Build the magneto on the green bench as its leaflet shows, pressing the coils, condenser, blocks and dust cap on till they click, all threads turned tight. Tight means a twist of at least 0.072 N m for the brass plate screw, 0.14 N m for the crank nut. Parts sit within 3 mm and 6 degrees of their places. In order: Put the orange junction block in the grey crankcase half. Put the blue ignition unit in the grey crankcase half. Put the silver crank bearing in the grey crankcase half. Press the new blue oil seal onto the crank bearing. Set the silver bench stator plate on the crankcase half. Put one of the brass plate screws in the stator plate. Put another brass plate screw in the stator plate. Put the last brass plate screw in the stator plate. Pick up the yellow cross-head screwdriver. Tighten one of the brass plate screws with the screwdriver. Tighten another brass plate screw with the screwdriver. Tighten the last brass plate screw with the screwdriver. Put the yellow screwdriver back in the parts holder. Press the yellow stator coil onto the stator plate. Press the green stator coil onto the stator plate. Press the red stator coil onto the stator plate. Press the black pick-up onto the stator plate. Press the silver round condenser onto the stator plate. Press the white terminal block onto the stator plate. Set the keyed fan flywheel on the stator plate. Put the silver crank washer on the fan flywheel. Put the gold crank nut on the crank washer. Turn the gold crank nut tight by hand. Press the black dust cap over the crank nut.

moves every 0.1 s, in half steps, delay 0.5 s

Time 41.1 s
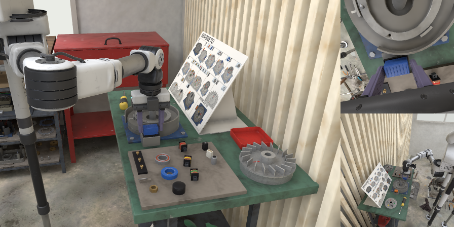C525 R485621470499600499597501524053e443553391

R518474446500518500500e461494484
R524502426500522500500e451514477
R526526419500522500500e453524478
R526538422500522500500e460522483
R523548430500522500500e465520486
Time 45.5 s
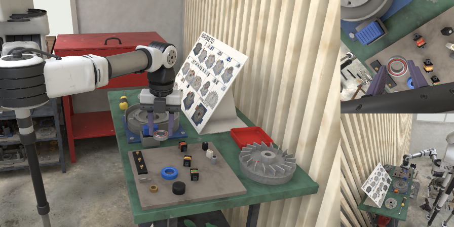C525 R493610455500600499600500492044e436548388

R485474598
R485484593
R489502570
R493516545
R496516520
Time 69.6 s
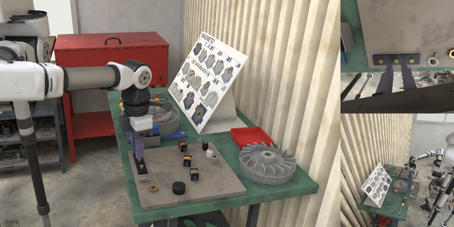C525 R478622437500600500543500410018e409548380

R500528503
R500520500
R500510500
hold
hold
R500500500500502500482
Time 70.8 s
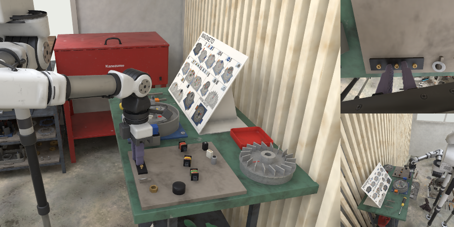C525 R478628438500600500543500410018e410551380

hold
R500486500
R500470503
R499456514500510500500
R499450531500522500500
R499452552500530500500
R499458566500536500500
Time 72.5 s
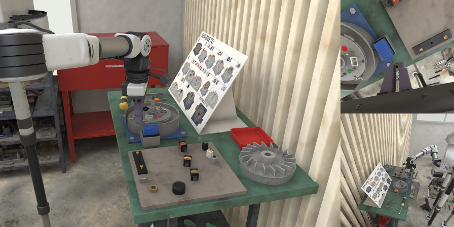C525 R476609468500600499489499401008e435538389

R497502582503538500500
R497506582500538500500
R498514578500538500500
R499522572500536500500
R499528550500528500500
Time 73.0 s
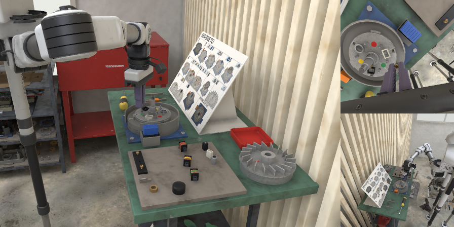C525 R476607490500600499457499410008e455532404

R499528528500518500500
R500518511501510499500
hold
hold
hold
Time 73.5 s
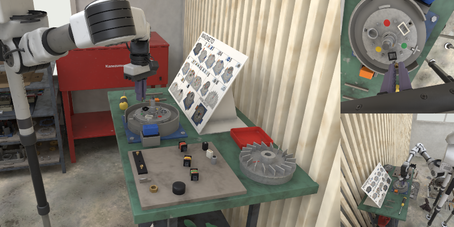C525 R475611508500600499431499428008e470529422

R500510500
R500520500500500503500
R500520500
R500514500
R500508500e504512499
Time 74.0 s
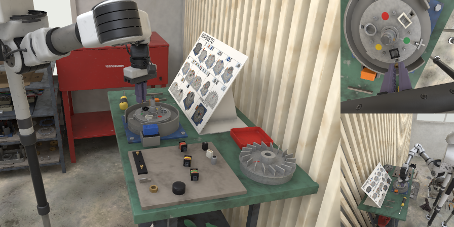C525 R475613510500600499428500431008e471530423

R500508500
hold
hold
hold
R500502500
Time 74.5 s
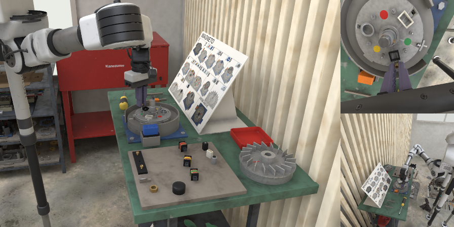C525 R475617510499600499428499431008e473533424

R500506500
R500508500
R500506500
hold
hold
R500502500500500500510
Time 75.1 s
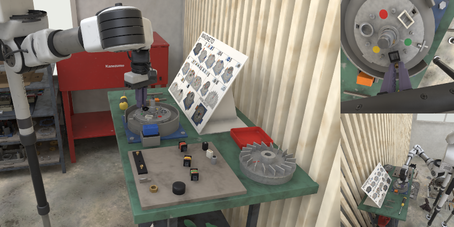C525 R475619510499600499428499431008e473534424

R500502500500500500507
hold
hold
hold
hold
hold
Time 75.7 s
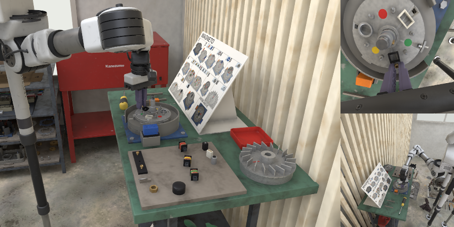C525 R475619510500600499428499431008e473534424

hold
R500490500
R500478497500498500503
R496462481500488500500
R493456460500478500500
R487464436500470500500
R485476419500464500500
R487488412500462500500
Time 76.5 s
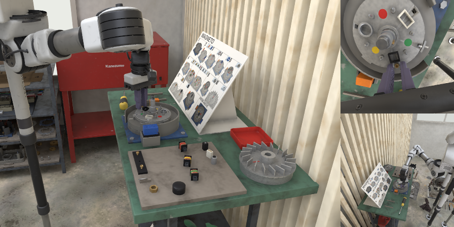C525 R475618510500600499428499431015e473533423

R488496410500462500500
R491502410500462500500
R495504409500462500500e408526433
R497506408499462501500e408528441
R499508408497462500500
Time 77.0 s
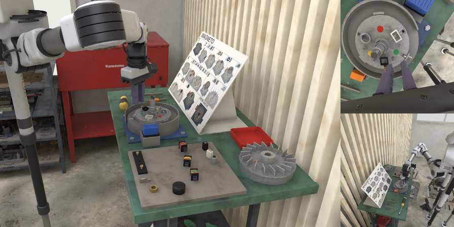C525 R473609495500600500446500416018e457530406

R504512410499462499500
R509514410500462500500
R513516411499462501500
R516518411497462500500
R518520413499462499500
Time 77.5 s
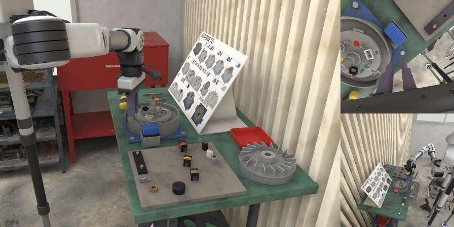C525 R471610472499600500478500402018e433536389

R519522414500462500500
R522526417500462500500
R520528424499464501500
R516528444497472500500
R511526465499480499500
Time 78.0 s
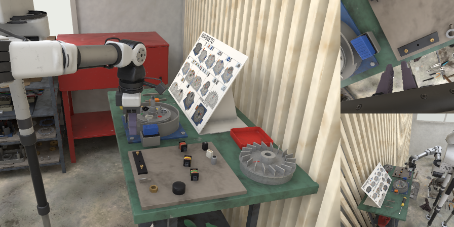C525 R474614449500600500512500401018e413542382

R506516483
hold
R500500500
hold
R500502500
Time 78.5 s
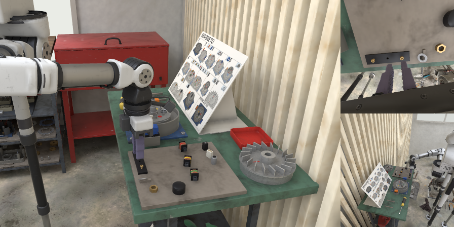C525 R479621430499600500540500408018e406547380

R499514501
R500528503
R500530503
R500520500
R500510500
hold
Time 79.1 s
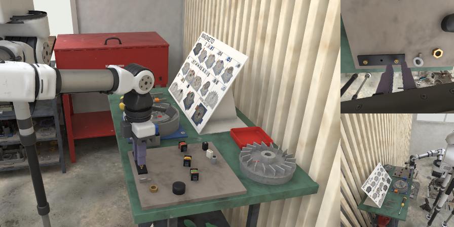C525 R480623429500600500543500410018e406548380

hold
R500500500500498500482
hold
hold
hold
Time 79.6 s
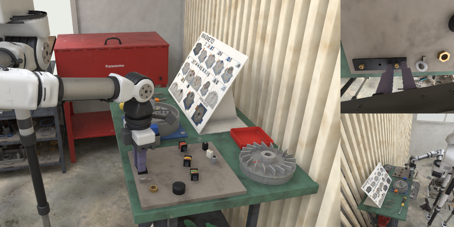C525 R480628429500600500543500410018e407550380

hold
hold
R500486500
R500470503
R501456518500490500500
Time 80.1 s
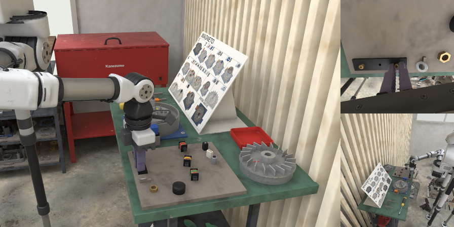C525 R480628429500600500543500410008e407550380

R501450540500478500500
R503452562500468500500e539480507
R504458578500464500500e555486509
R502466588501462501500e566490513
R504472589501462501500e577492519
R503478592500462500500
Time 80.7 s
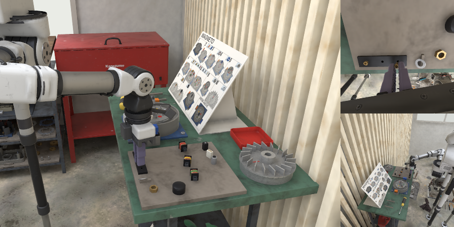C525 R480621432500600500547500412008e408546381

R503482592500462500500
R505488594500462500500
R505492594501462501500
R503500592501464501500
R502508582500466500500
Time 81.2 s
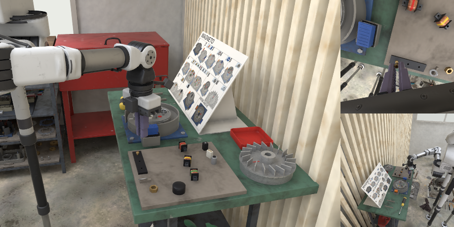C525 R480612453499600499574500432008e426543385

R502520561501472499500
R501526537501482499500
R501518516501492499500
R501506504500496500500
hold
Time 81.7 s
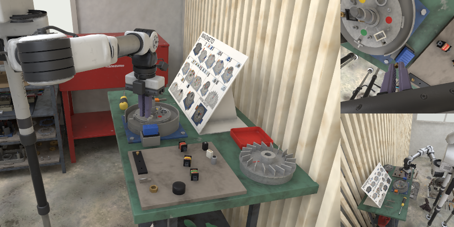C525 R481610477499600499592500461008e449541396

hold
R501510499
R501518499
R501518501
R501514501
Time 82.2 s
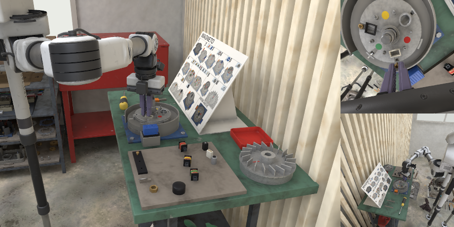C525 R481614484500600499596500472008e454543399

R500510500
R500508500
hold
hold
hold
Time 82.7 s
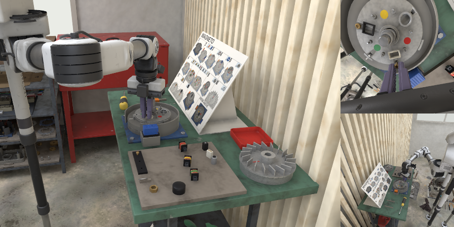C525 R481617484500600499596500472008e454545399

R500502500
R500506500
R500508500
R500506500
R500504500
hold
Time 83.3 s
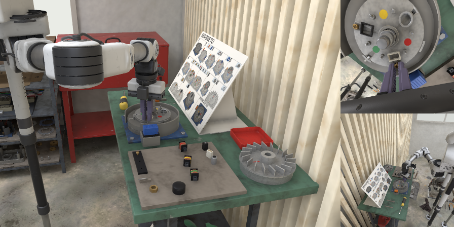C525 R482618484500600499596500472008e455546399

hold
R500502500500500500510
R500502500500500500507
hold
hold
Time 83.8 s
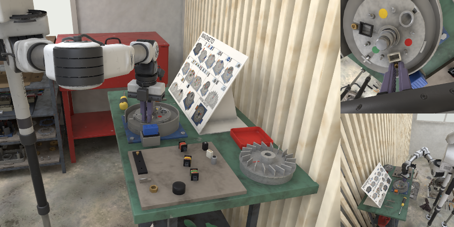C525 R481619484500600499596500472008e455546399

hold
hold
hold
hold
R500490500
R500478497500498500503
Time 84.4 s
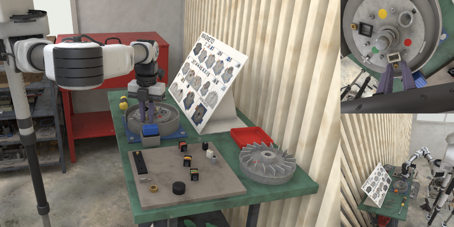C525 R481619484500600500596500472015e455546399

R499470482500488500500
R496472463500478500500
R494480446500470500500
R491492437500464500500
R493498433500462500500
R493500433500460500500e431512466
R493502433499460501500e432514468
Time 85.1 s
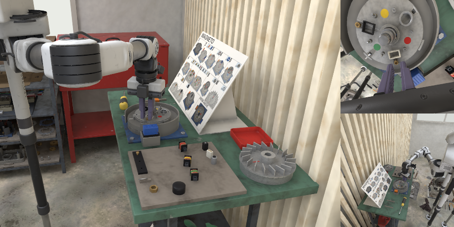C525 R481615481500600499597500478015e450544396

R493504433499462501500e432514470
R493508433499462499500
R493516433499462499500
R492526442500462500500
R495534450499464501500
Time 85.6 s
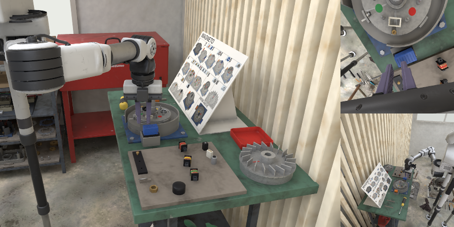C525 R479613465500600500599500511018e433546387

R497536467499470501500
R498530483500480500500
R499518496500490500500
hold
hold
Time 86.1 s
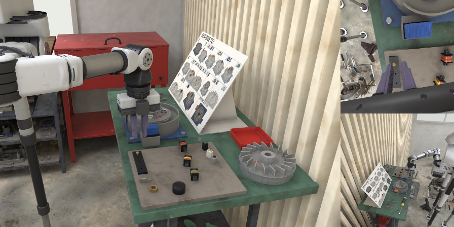C525 R478617449500600500590500543018e417550381

hold
R499514501
R500528503
R501530501
R500520500
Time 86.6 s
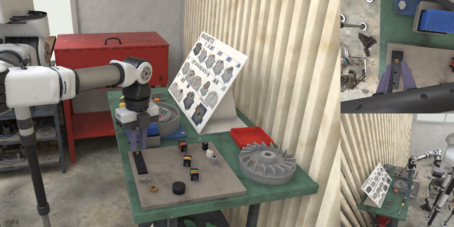C525 R477622445499600500584501554018e416552381

R500510500
hold
R500500500
R500500500500500500482
hold
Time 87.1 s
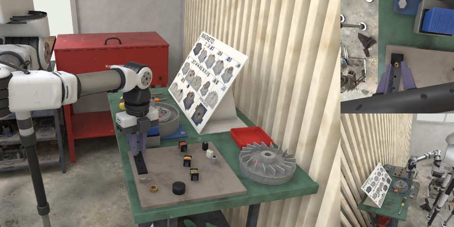C525 R477627446499600499584501554018e416555381

hold
hold
hold
hold
hold
hold
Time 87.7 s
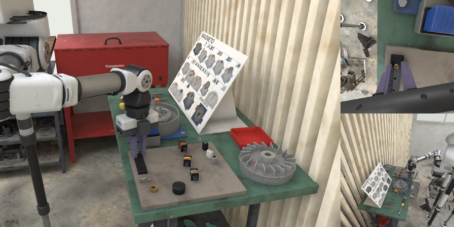C525 R477628446499600499584501554014e417555381

R500486500
R500470500500498500500
R503456506500488500500
R506448516500478500500
R513446532500470500500
R519450545500466500500
R523458555500462500500
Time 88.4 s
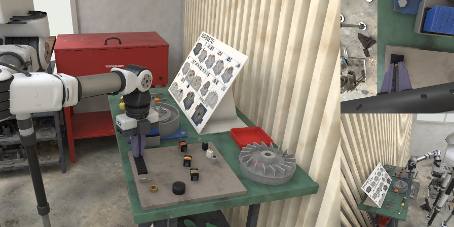C525 R477626446499600500584501554008e416553381

R526466560500462500500
R527472565500462500500
R527478565500464500500
R528484566500464500500
R530488568500464500500
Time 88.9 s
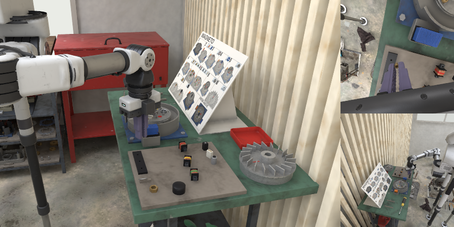C525 R480613453500600499569501573008e426547384

R528492569501462499500
R528494569501462499500
R530498568500462500500
R530502568500464500500
R528506566500464500500
